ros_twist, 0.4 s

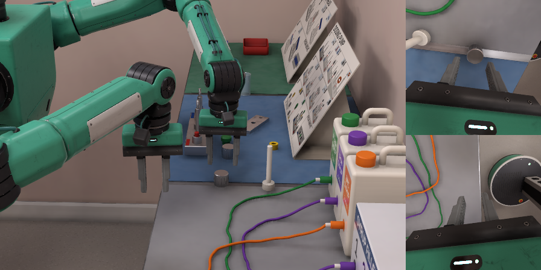R 449 -318 156, 0 1 -100, -100 -9 0, 31. L 578 -9 65, 0 0 -100, -100 6 0, 50. Base. Camera 589 -1461 760, -4 92 -40, 100 4 0

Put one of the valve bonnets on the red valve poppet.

right_twist: {linear: {x: 0.000, y: 0.000, z: 0.000}, angular: {x: 0.00, y: 0.00, z: 0.00}}
right_gripper: {position: 0.031}
left_twist: {linear: {x: -0.005, y: -0.004, z: -0.026}, angular: {x: 0.00, y: 0.00, z: 0.00}}
left_gripper: {position: 0.050}
cmd_vel: {linear: {x: 0.000, y: 0.000}, angular: {z: 0.000}}
